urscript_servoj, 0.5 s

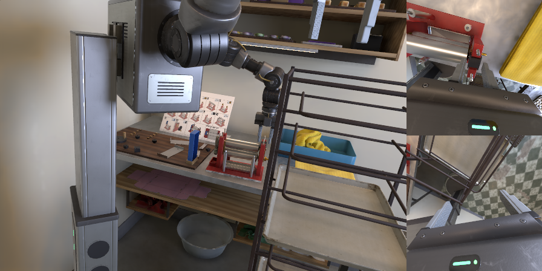R joints 9 140 21 125 -76 56 138, 301 -414 1450, 0 0 -100, 0 -100 0, 110. L joints 86 3 -119 49 -65 15 9, 642 138 999, 1 1 -100, 74 -67 0, 36. Torso joints 924. Base. Camera -226 -862 1423, 46 83 -32, 89 -45 10
servoj([0.1499, 2.4425, 0.3594, 2.1746, -1.3350, 0.9783, 2.4014]) # right
rq_move(0) # right
servoj([1.5030, 0.0474, -2.0707, 0.8509, -1.1361, 0.2616, 0.1498]) # left
rq_move(172) # left
set_torso([0.924])
set_base([0.000, 0.000, 0.0000])

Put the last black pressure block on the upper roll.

servoj([0.1480, 2.4447, 0.3632, 2.1753, -1.3327, 0.9798, 2.4062]) # right
servoj([1.5865, 0.2349, -2.0045, 1.0693, -1.2016, 0.2098, 0.1963]) # left
rq_move(160) # left
set_base([0.000, 0.000, -0.0001])
